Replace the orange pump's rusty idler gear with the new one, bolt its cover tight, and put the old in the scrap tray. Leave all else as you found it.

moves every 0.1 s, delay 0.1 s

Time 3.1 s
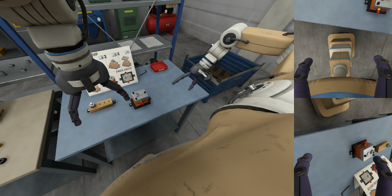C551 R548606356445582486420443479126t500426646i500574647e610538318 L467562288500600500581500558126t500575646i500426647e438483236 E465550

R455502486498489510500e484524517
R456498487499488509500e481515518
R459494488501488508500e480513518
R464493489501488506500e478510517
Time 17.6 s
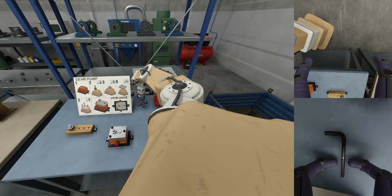C540 R488656410500600500536500407019t500482630i500517631e505559362 L389573204500600500402500483126t500575646i500426647e419495157 E430540

hold
hold
hold
Rt500505500i500495500
R500498497
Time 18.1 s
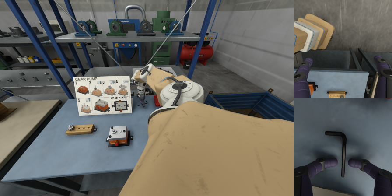C540 R488656410500600500536500407017t500483630i500517631e505559362 L389573203500600500402500483126t500575646i500426647e419495156 E430540

Rt500505500i500495500
R501499498t500503500i500495500
Rt500503500i500495500
Ri500495500
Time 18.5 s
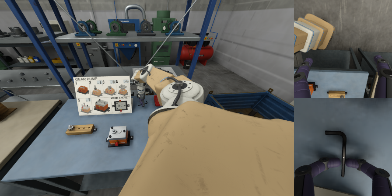C540 R488656410500600500536500407005t500488630i500510630e505559362 L389573203500600500402500483126t500575646i500426647e419495157 E430540

Rt500503500i500495500
Rt500503500i500495500
Rt500500499i500499499
Rt500501498i500496497
hold
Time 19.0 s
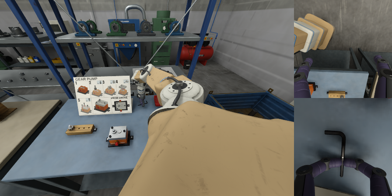C540 R488657410500600500536500407001t500489629i500508630e505560362 L389573204500600500402500483126t500575646i500426647e419495157 E430540

Rt500503499i500495498
Ri500496499
hold
hold
Ri500496498
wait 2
R501499497
hold
R501499498
hold
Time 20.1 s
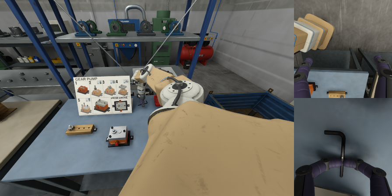C540 R488657410500600500536500407001t500490629i500507630e505560362 L389573204500600500402500483126t500575646i500426647e419495157 E430540

hold
R501495498
R501491497
R501489497
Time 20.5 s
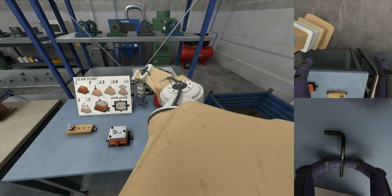C540 R488655410500600500536500407001t500490629i500507630e506558362 L389573204500600500402500483126t500575646i500426647e419495157 E430540

R501489498
R501492498
hold
hold
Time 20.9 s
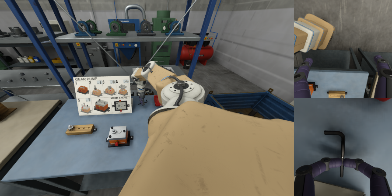C540 R488653410500600500536500407001t500490629i500507630e507556363 L389573203500600500402500483126t500575646i500426647e419495156 E430540

R501492497t500504498i500494497
R501485497t500506497i500490495
R501482497t500507496i500490494
R501484497i500488493
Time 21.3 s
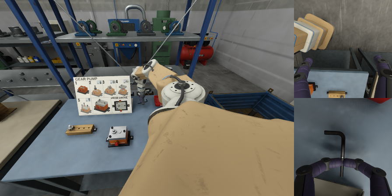C540 R488649410500600500536500407000t500490630i500507630e509553364 L389573203500600500402500483126t500575646i500426647e419495156 E430540

R501490498t500508495i500488492
Rt500509495i500487492
Ri500486491
hold
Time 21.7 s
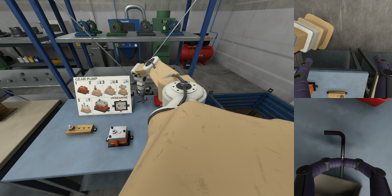C540 R488646410500600500536500407000t500491630i500507631e510551364 L389573203500600500402500483126t500575646i500426647e419495156 E430540

Rt500510493i500484489
hold
Rt500511493i500483488
R501498497
hold
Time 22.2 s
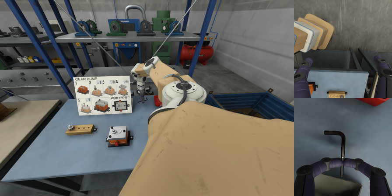C540 R488646410500600500536500407000t500491630i500507631e510551364 L389573203500600500402500483126t500575646i500426647e419495156 E430540

hold
hold
R502489487
R503479474
R503471462
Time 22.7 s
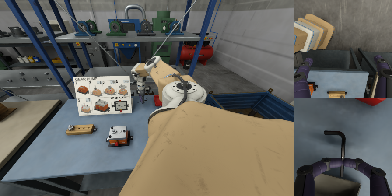C540 R488643404500600500536500407000t500491630i500507631e519547365 L390573203500600500402500483126t500575646i500426647e419495156 E430540

R501468454
R496469450499502500500
R490474448499506499500
R484478449499516499500
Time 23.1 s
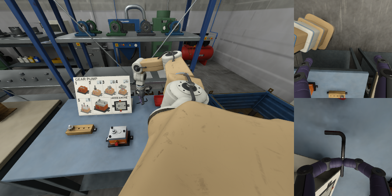C540 R486630384500600501532501405000t500491630i500507631e532544365 L389573203500600500402500483126t500575646i500426647e419495157 E430540

R480481449499526500500
R475483451498531500500
R471483453498532500500e468489503 Le500500502
R465484455498533500500e458482500
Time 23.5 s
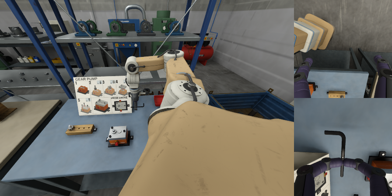C540 R477624366499600501495501400000t500491630i500507631e526541366 L389573204500600500402500483126t500575646i500426647e419495157 E430540

R461485459498532500500e451474496
R460486461499532499500e448470492
R460485462499533500500e447474486
R460485462499532500500e450479483
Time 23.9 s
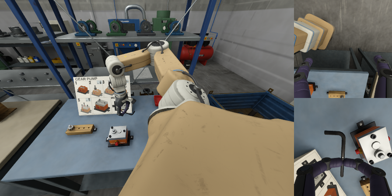C540 R458617346500600501443501418000t500491630i500507631e505529362 L389573204500600500402500483126t500575646i500426647e419495157 E430540

R460485462499532500500e452481479
R466487467499527501500e460486479
R475490476500520501500
R487494486500511500500i500482487
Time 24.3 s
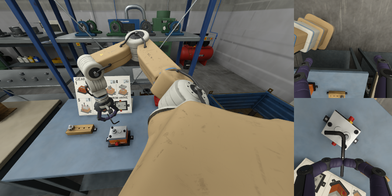C540 R444613334500600501417500444000t500491630i500507631e488523354 L390574204500600500402500483126t500575646i500426647e420495157 E430540

R497498495499504500500
R501499499
hold
hold
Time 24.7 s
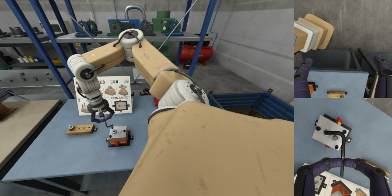C540 R441612332500600500413500450000t500491630i500507631e486523354 L390573204500600500402500483126t500575646i500426647e419495157 E430540

hold
hold
R501499500
hold
hold
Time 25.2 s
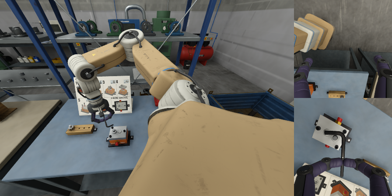C540 R441612332500600500414500450000t500491630i500507631e487523354 L390574204500600500402500483126t500575646i500426647e420495157 E430540

hold
B501501497
B503504488
B506509475
B510513462
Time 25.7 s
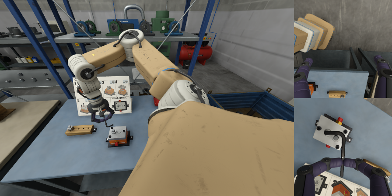C540 R441612332500600500414500450000t500491630i500507631e486523353 L389573204499600500402499483126t500575646i500426647e419495157 E430540

B514516452
B516519443
B519522433
B520524429
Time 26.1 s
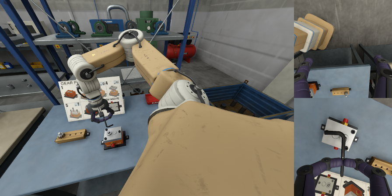C540 R441612332500600500414500450000t500491630i500507631e488523353 L389574204500600500402500483126t500575646i500426647e416495159 E430540

B520525427
B521525425
B520523430
B519523432
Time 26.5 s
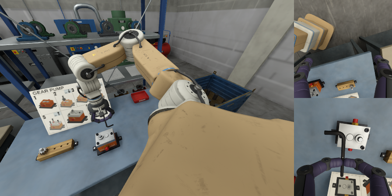C540 R441612332500600500414500450000t500491630i500507631e489523354 L390574204500600500402500483126t500575646i500426647e416495159 E430540

B517520440
B515518448
B511514459
B507509472
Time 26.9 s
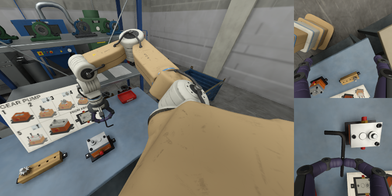C540 R442612332500600500414500450000t500491630i500507631e488523354 L390574204500600500402500483126t500575646i500426647e419495158 E430540

B504505485
hold
hold
hold
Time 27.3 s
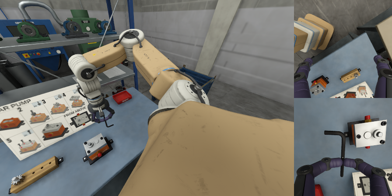C540 R442612332500600500414500450000t500491630i500507631e487523354 L390573204500600500402500483126t500575646i500426647e420495157 E430540

hold
E502501
E519507
E549518
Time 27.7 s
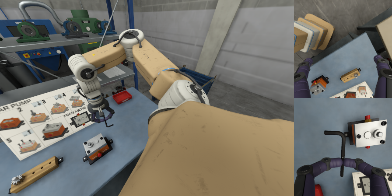C540 R442612333500600500413500450000t500491630i500507631e488523354 L389573204500600500401500483126t500575646i500426647e419495157 E430540

E581530
E603538
E606539
E589532
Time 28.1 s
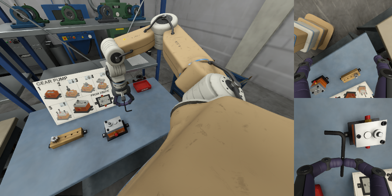C549 R488609348500600500401500488000t500491630i500507631e538520350 L389570251500600500403500523126t500575646i500426647e398492196 E453548

E556520
hold
hold
hold
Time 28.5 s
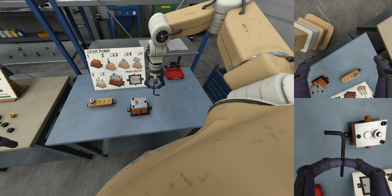C553 R511607349500600500400500507000t500491630i500507631e560519341 L396569272500600500409500541126t500575646i500426647e394490216 E464552

hold
hold
hold
R499499499499499506500
R498499500498498512500
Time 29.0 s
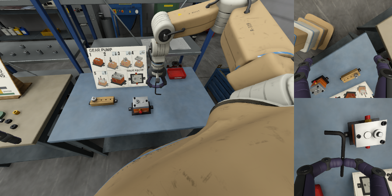C553 R511607349496600499400496507000t500491630i500507631e564519341 L396569272500600500409500542126t500575646i500426647e394490217 E465552

R497499501497497516500
R496500501497496520500
R495501501497496522500
R495501501497497522500
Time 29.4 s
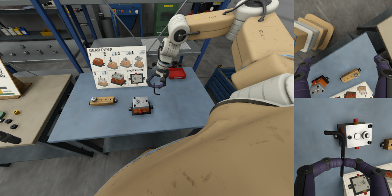C553 R508608349469595493405469503000t500491630i500507631e580526338 L396569272500600500409500542126t500575646i500426647e394490217 E465552

R495501501497497522500
R495501501498496522500
R494501502498497522500
R494501501498497523500
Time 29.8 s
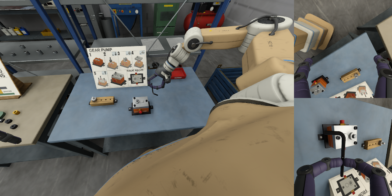C553 R504609351438577487422437500000t500491630i500507631e593535333 L396569272500600500409500542126t500575646i500426647e394490217 E465552

R495501501498497523500
R495501501499498523500
R494501501499498523500
R494502501499498523500
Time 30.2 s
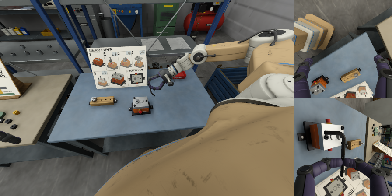C553 R502609352419555483444417499000t500491630i500507631e598542330 L396569272500600500409500542126t500575646i500426647e393490217 E465552

R494502501499498523500
R493502501499499522500
R493503501500499523500
R493503500500500523500
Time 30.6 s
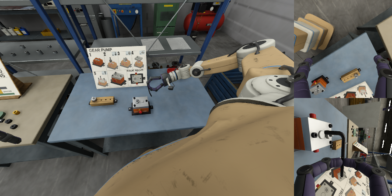C553 R499610353405525480474403499000t500491630i500507631e594552331 L396569272500600500409500542126t500575646i500426647e394490217 E465552

R492502499499500523500
R492504498499500522500
R493513498500500514500
R493519498
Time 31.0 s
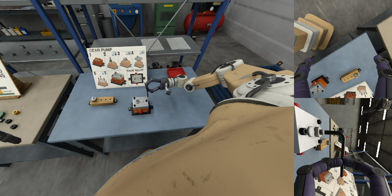C553 R495614354402498479502400499000t500491630i500507630e585571328 L396569272500600500409500542126t500575646i500426647e394490217 E465552

R494514498
R497507498
R499502498
hold
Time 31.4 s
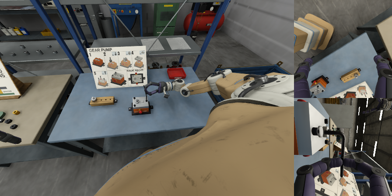C553 R494617354402497480503400499000t500491630i500507631e582577327 L396569272500600500409500542126t500575646i500426647e394490217 E465552

R500498499500501500500
hold
hold
hold
R497499498501499494500
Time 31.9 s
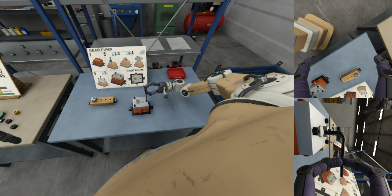C553 R495617354402497480503400500000t500491630i500507631e582577327 L396569272500600500409500542126t500575646i500426647e394490217 E465552

R496501497503498487500e501468518
R498502497503499486500
R499502498502500488500
R499501498
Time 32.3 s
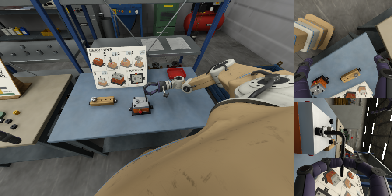C553 R493619353403514479487401496000t500491630i500507631e584564333 L396569272500600500409500542126t500575646i500426647e394490217 E465552

R500501498501499498500
hold
R498500498500500499500
hold
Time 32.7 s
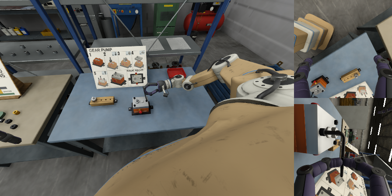C553 R493620353404518479483402495000t500491630i500507631e583563333 L396569272500600500409500542126t500575646i500426647e394490217 E465552

R498499498
R499499498500500502500
R499499498500500504500
R500499499499500507500
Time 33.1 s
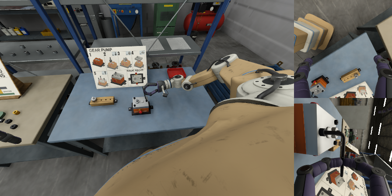C553 R493621353404516479485401496000t500491630i500507631e582565333 L396569272500600500409500542126t500575646i500426647e394490217 E465552

R502499499499500509500
R503500499499500509500
R504501499498500509500
R503501499499500507500
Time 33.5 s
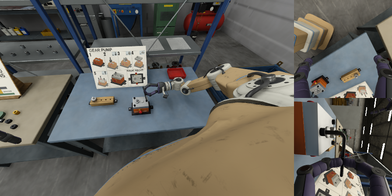C553 R494621354402502478498400499000t500491630i500507631e579576328 L396569272500600500409500542126t500575646i500426647e394490217 E465552

R503501498500501505500
R502501497500501503500
hold
hold
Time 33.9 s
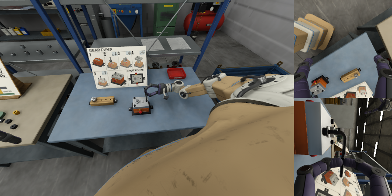C553 R495622354402497479503400499000t500491630i500507631e578581325 L396569272500600500409500542126t500575646i500426647e394490217 E465552

hold
Rt500505497i500490494
Rt500499500i500499500
R500498498t500498500i500502500
Rt500496500i500504500
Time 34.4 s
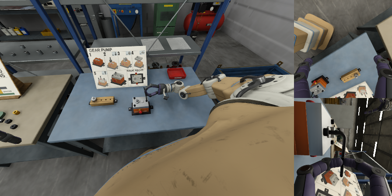C553 R495622354402497479503400499000t500491630i500507632e578581325 L396569272500600500409500542126t500575646i500426647e394490217 E465552

Rt500490500i500512499
Rt500492500
Ri500507500
Ri500502500
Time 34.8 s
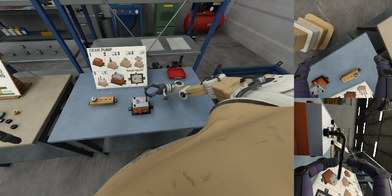C553 R495622354402497479503400499019t500482630i500517631e578581325 L396569272500600500409500542126t500575646i500426647e394490217 E465552

hold
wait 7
R502498499
R508498500
R517496502
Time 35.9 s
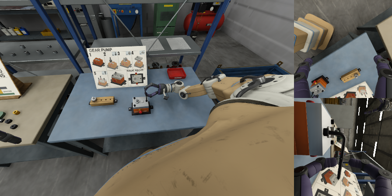C553 R495621354402497479503400499020t500481630i500518631e579581325 L396569272500600500409500542126t500575646i500426647e394490217 E465552

R525492503
R528484504
R528473504
R521474502
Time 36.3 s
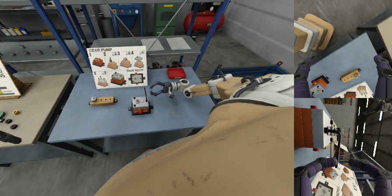C553 R506617356402497479503400499020t500481630i500518631e587576324 L396569272500600500409500542126t500575646i500426647e394490217 E465552

R510486500
hold
hold
R499498498
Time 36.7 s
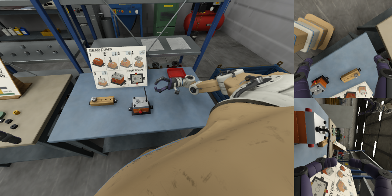C553 R510612357402497479503400499020t500481630i500518631e590574324 L396569272500600500409500542126t500575646i500426647e394490217 E465552

Rt500498502i500502502
Rt500488511i500513511
Rt500469517i500534517
Rt500455514i500543514
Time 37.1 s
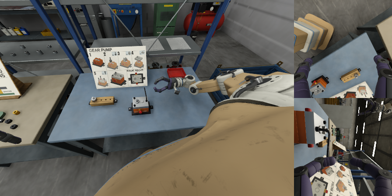C553 R510612357402497479503400499046t500468641i500531642e590574324 L396569272500600500409500542126t500575646i500426647e394490217 E465552

Rt500462506i500538506
Rt500475499i500527499
Rt500488498i500514498
hold
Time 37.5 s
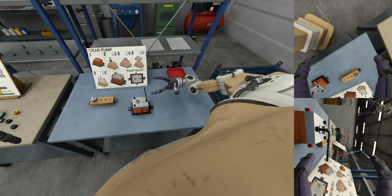C553 R510612357402497479503400499126t500428647i500572647e590574324 L396569272500600500409500542126t500575646i500426647e394490217 E465552

hold
R498496497502499495500t500512500i500489500
R496495496505499490500
R497495497508500485500t500511499i500490499
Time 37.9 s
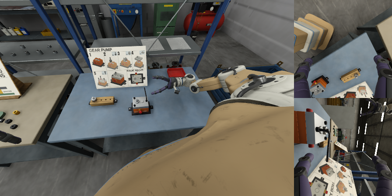C553 R509611356403508479493400494109t500437647i500563647e591566327 L396569272500600500409500542126t500575646i500426647e394490217 E465552

R498495496509500481500t500507499i500491499
R499495494509499479500t500506499i500490499
R498495492510498479500t500505500i500489500e515465496
R497494492510497479500t500505500i500488500e513477493
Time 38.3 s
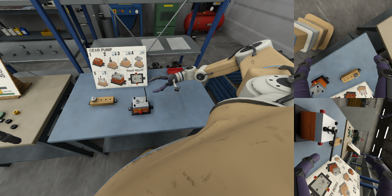C553 R508611355408534481469407482093t500444646i500553646e599546329 L396569272500600500409500542126t500575646i500426647e394490217 E465552

R496494493509497478500t500507500i500488500e504481500
R495495494509496478500t500508500i500488500
R495496494509496479500t500508500i500488500
R495496493508496479500t500508500i500488500
